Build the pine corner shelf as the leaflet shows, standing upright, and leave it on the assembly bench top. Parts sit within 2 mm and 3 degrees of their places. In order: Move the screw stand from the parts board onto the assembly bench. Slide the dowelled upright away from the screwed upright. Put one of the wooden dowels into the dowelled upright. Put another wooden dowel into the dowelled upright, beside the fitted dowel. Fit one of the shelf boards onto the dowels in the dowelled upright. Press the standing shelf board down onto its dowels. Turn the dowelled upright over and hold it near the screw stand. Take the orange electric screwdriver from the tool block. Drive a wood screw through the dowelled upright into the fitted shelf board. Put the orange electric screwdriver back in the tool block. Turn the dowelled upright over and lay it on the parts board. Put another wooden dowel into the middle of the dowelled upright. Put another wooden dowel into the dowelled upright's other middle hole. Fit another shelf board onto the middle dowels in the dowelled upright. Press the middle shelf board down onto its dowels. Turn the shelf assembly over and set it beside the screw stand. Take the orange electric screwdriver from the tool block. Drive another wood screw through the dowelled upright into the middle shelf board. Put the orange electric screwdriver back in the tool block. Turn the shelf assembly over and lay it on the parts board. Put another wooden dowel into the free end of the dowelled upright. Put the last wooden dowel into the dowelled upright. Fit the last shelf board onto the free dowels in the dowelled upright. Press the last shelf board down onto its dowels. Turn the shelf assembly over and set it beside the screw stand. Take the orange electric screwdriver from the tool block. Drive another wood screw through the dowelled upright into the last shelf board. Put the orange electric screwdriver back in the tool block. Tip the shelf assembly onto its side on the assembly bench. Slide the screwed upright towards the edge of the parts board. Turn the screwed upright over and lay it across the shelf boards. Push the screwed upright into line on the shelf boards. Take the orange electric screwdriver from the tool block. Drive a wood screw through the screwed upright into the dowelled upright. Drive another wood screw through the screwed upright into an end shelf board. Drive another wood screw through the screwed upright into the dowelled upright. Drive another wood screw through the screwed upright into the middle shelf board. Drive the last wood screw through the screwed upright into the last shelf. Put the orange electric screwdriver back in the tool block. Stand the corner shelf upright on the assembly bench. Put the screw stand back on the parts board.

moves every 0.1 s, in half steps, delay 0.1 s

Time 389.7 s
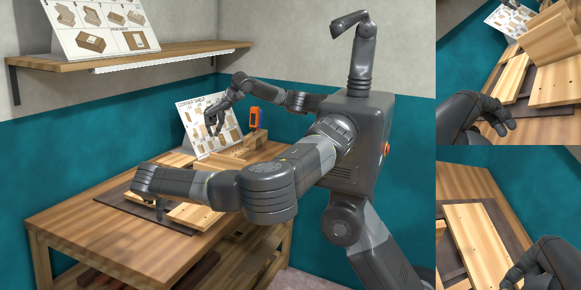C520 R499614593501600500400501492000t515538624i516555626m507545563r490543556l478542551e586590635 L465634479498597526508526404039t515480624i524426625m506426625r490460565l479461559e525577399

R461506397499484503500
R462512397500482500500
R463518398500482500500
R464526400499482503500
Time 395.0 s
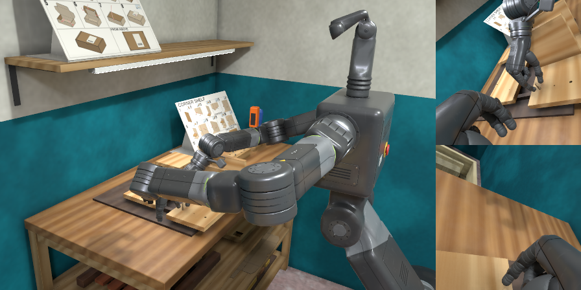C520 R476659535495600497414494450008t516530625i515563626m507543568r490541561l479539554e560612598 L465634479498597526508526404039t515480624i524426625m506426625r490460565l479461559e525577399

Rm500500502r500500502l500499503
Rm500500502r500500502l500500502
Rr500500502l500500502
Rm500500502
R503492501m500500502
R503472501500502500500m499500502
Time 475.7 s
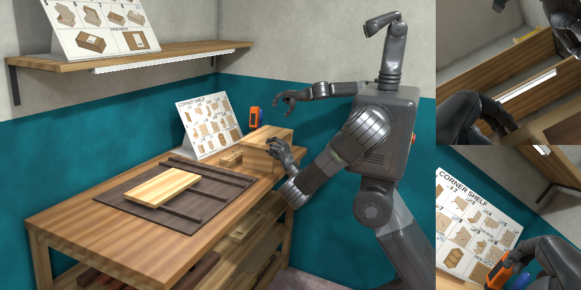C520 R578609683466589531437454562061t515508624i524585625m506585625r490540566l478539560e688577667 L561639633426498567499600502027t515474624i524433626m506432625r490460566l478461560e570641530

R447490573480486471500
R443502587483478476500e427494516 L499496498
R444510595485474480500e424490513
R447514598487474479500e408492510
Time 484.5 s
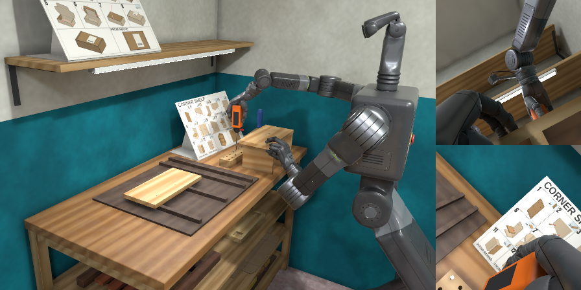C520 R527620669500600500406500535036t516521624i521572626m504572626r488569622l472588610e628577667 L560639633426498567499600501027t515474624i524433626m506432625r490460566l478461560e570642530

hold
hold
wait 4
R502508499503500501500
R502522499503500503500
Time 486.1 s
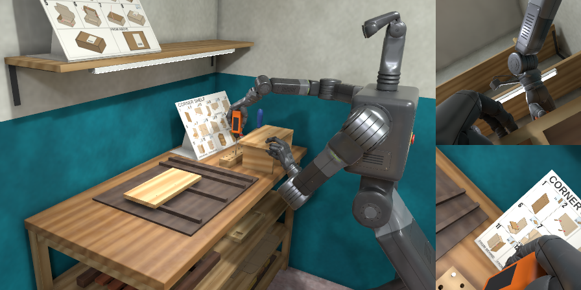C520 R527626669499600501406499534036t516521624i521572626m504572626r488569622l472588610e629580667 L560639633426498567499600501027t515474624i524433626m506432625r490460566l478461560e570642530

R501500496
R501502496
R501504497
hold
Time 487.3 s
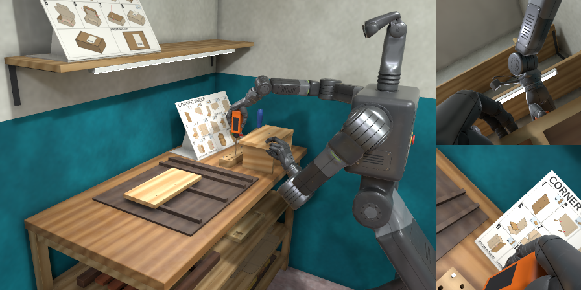C520 R526627669498600501406498534036t515521624i521572626m504572626r488569622l472588610e629581667 L561639633426498567499600501027t515474624i524433626m506432625r490460566l478461560e570642530

R501452497
R501418496
R504400494
R509392489
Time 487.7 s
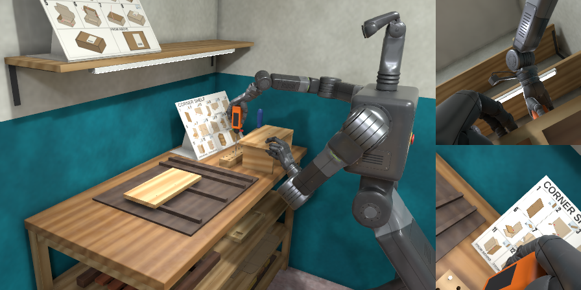C520 R527619669499600501406499535036t515521624i521572626m504572626r488569622l472588610e628578667 L560639633426498567499600501027t515474624i524433626m506432625r490460566l478461560e570642530

R514392485e504452499
R522394478e508450499
R533402472e513456500
R542408462e520460502
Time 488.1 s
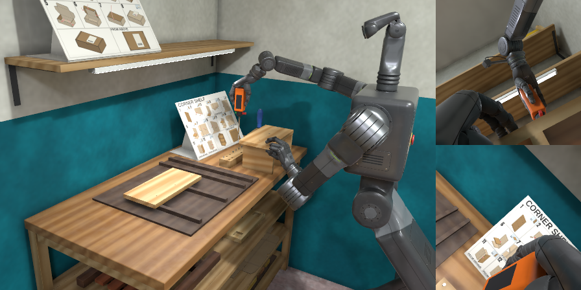C520 R529597667499600501406498534036t515521624i521572626m504572626r488569622l472588610e629568667 L560639633426498567499600501027t515474624i524433626m506432625r490460566l478461560e569642530

R551418453
R562430445
R568446441
R565478444501500497500
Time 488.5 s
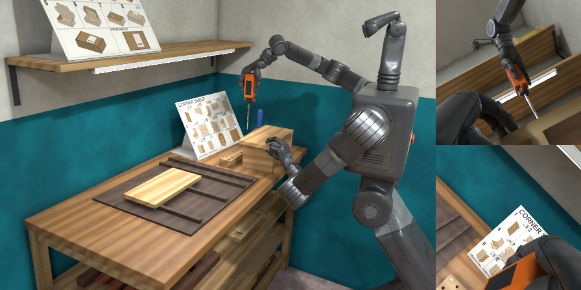C520 R540581658499600501406498535036t515521624i521572626m504572626r488569622l472588610e634561667 L560639633426498567499600502027t515474624i524433626m506432625r490460566l478461560e570642530

R556510449
R535534467
R516538484
R504526494
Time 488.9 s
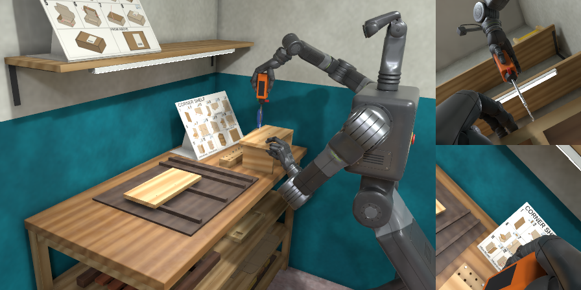C520 R551581648499600502406498535036t515521624i521572626m504572626r488569622l472588610e641562669 L561639633426498567499600501027t515474624i524433626m506432625r490460566l478461560e570642530

hold
hold
hold
hold
hold
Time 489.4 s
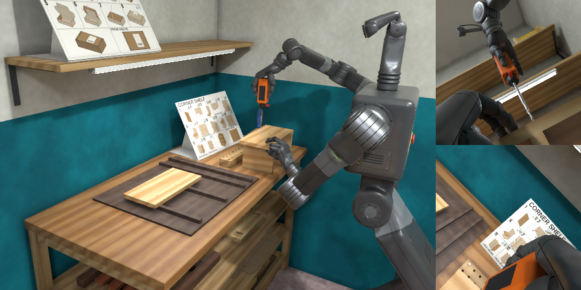C520 R552585648500600502406499535036t515521624i521572626m504572626r488569622l472588610e642563670 L560639633426498567499600501027t515474624i524433626m506432625r490460566l478461560e570642530

R499504498
R499514496501498502500e511502502
R499518496
R499512496
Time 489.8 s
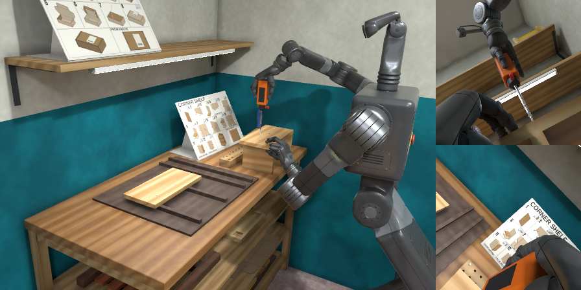C520 R551588648499600502406499534036t515521624i521572626m504572626r488569622l472588610e643564670 L560639633426498567499600501027t515474624i524433626m506432625r490460566l478461560e570642530

R501504497
hold
R501496497
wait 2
R501500496
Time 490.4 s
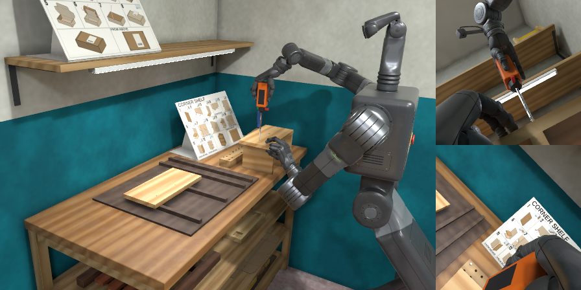C520 R551589648499600502406498534036t515521624i521572626m504572626r488569622l472588610e643565670 L560639633426498567499600501027t515474624i524433626m506432625r490460566l478461560e569642530

R501504496
R501506496
R501504497
R501504497
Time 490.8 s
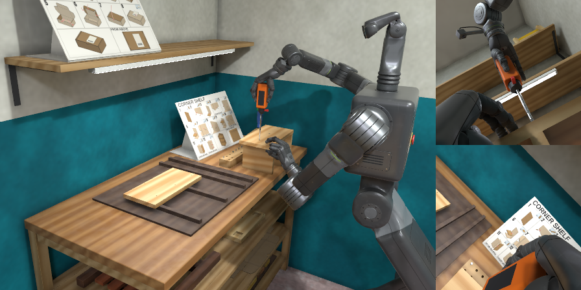C520 R551591648499600502406498534036t515521624i521572626m504572626r488569622l472588610e643565670 L560639633426498567499600501027t515474624i524433626m506432625r490460566l478461560e569642530

R501504497
R501506496501502502500
R501506496
R501506496
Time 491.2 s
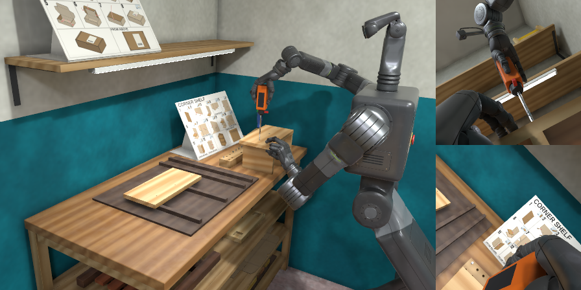C520 R551593648498600502406498534036t515521624i521572626m504572626r488569622l472588610e644566671 L560639633426498567499600501027t515474624i524433626m506432625r490460566l478461560e569642530

R501504497
hold
R501498497
hold
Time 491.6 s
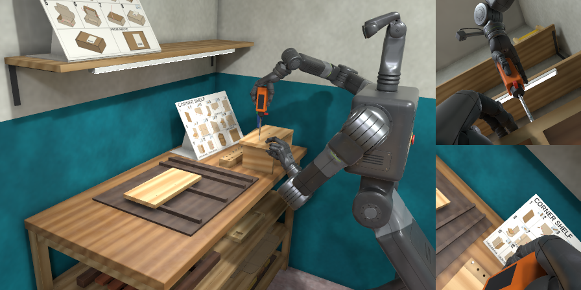C520 R551594648498600502406498535036t515521624i521572626m504572626r488569622l472588610e644567671 L560639633426498567499600501027t515474624i524433626m506432625r490460566l478461560e569642530

hold
hold
R501500496
R502506495
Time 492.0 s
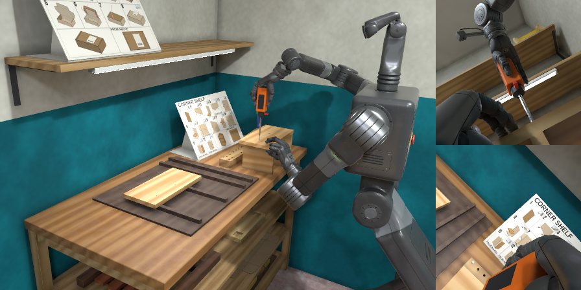C520 R551595648498600502406498535036t515521624i521572626m504572626r488569622l472588610e644567671 L560639633426498567499600501027t515474624i524433626m506432625r490460566l478461560e569642530

R503508497
R502510499
R502510499
R502512499
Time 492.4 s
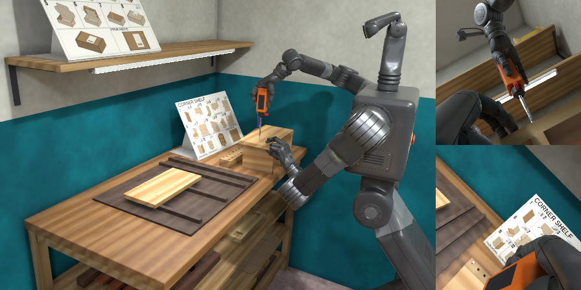C520 R551595648497600502406497534036t515521624i521572626m504572626r488569622l472588610e645568671 L561639633426498567499600502027t515474624i524433626m506432625r490460566l478461560e570642530

hold
R499512498
R499514498
hold
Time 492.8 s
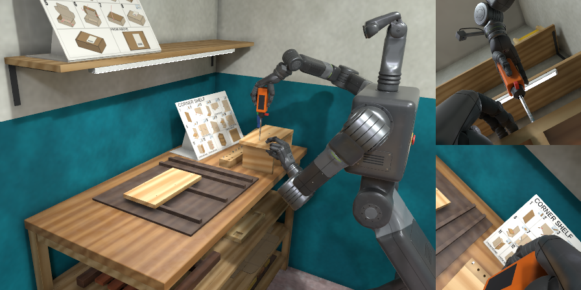C520 R551595648497600502406497534036t515521624i521572626m504572626r488569622l472588610e645568671 L561639633426498567499600502027t515474624i524433626m506432625r490460566l478461560e570642530

hold
hold
Rt503526493i499484496m500491497
R502514499
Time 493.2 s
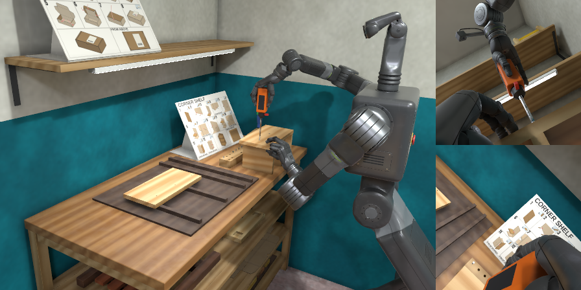C520 R551595648497600502406497534036t514521624i521572626m504572626r488569622l472588610e645568671 L561639633426498567499600502027t515474624i524433626m506432625r490460566l478461560e570642530

hold
hold
hold
R500514500
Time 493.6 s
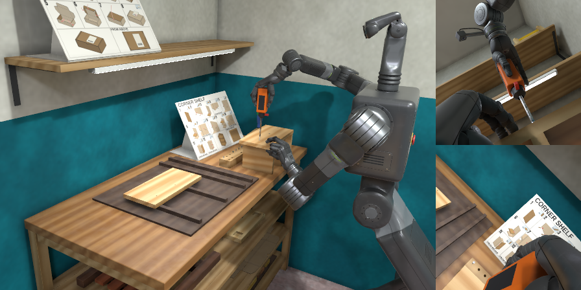C520 R551596648497600502406497534036t515521624i521572626m504572625r488569622l472588610e645568671 L561639633426498567499600502027t515474624i524433626m506432625r490460566l478461560e570642530

hold
hold
R499514498
hold
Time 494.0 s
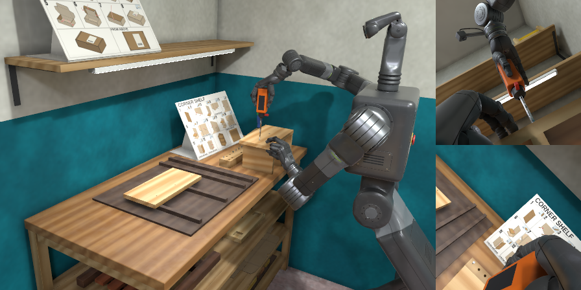C520 R551596648497600502406497534036t515521624i521572626m504572625r488569622l472588610e645568671 L561639633426498567499600502027t515474624i524433626m506432625r490460566l478461560e570642530

hold
R502514499
Rt504526493
R500514500
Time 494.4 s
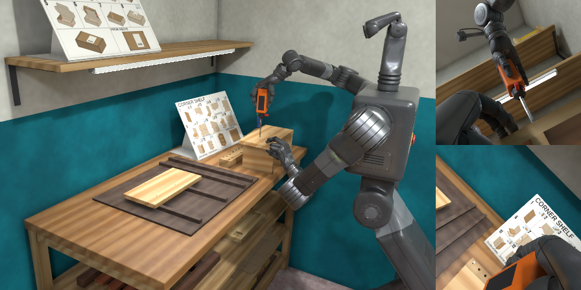C520 R551596648497600502406497534036t515521624i521572626m504572625r488569622l472588610e645568671 L561639633426498567499600502027t515474624i524433626m506432625r490460566l478461560e570642530

hold
hold
hold
R501516497
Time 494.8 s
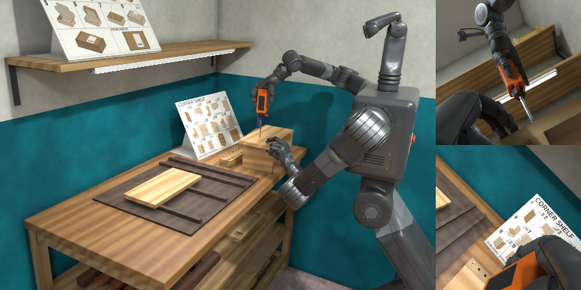C520 R551596648497600502406497534036t515521624i521572626m504572625r488569622l472588610e645568671 L561639633426498567499600502027t515474624i524433626m506432625r490460566l478461560e570642530

R501522497
R500528500
R500532500
R500534500t503527492i500485496m500492498r500496499
